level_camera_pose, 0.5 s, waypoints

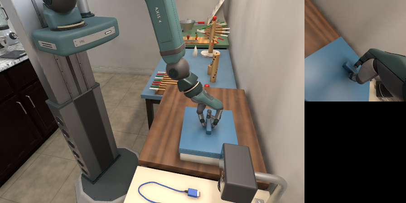R 173 454 479, -2 99 -16, 96 -3 -27, 5, tips 15 32 124, 16 60 125, 7 45 62. Base. Camera 538, -4 58 82, 100 7 0
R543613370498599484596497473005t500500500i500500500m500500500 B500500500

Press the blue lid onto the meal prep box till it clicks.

R543619370498599484596498473000t501507498i501493498
